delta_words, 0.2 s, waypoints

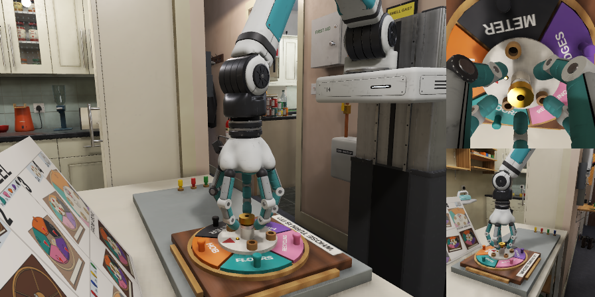R 39 216 536, 0 100 0, 92 0 -39, 56, tips 0 -36 147, 34 -11 146, 21 29 146, -21 28 146, -34 -11 147. Base. Camera 319, 0 16 99, 100 3 0

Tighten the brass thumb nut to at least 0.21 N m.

R left 1 ccw 24 open 1t500501500i500499500m500500500r500500500l500500500 B500500500
